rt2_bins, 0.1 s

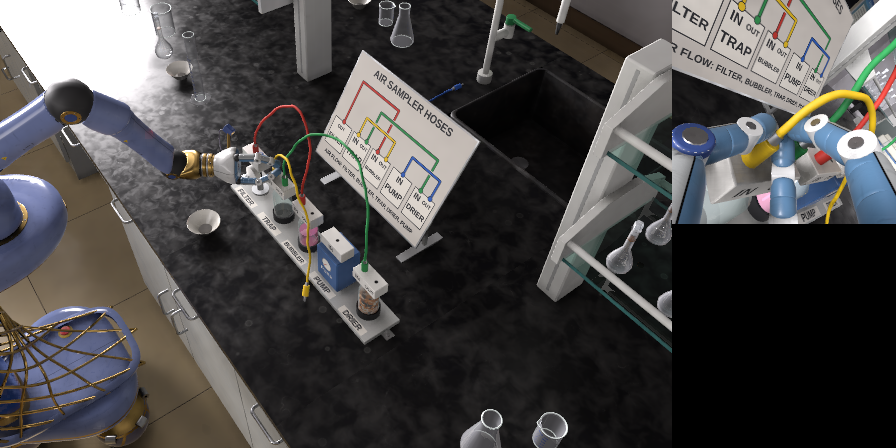R 690 -295 1003, 81 -58 -3, -56 -79 25, 8, tips 0 -15 146, 8 6 147, -10 5 149. Base. Camera 124 -1348 2152, 38 53 -76, 81 -58 0

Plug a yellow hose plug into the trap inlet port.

0 128 128 129 128 128 128 255 128 128 128 128 128 128 128 128 128 128 128 128
